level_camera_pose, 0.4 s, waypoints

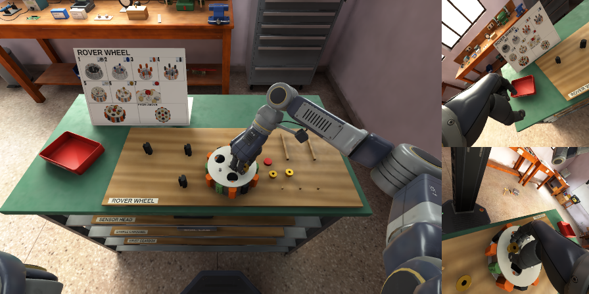R 77 540 341, 0 100 0, -80 0 -59, 18, tips 13 31 124, 24 64 125, 6 63 125, -10 43 56, -22 42 51. L -498 336 249, 0 100 0, 0 0 -100, 25, tips 15 -19 125, 15 -75 126, 6 -44 75, -10 -40 66, -21 -39 59. Base. Head 0 52. Camera 638, 0 79 61, 100 0 0
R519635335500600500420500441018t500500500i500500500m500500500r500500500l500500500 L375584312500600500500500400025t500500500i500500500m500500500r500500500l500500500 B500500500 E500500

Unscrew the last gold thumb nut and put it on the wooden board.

R519635335500600500483500401003t501508498i499496499m500497499l501500500
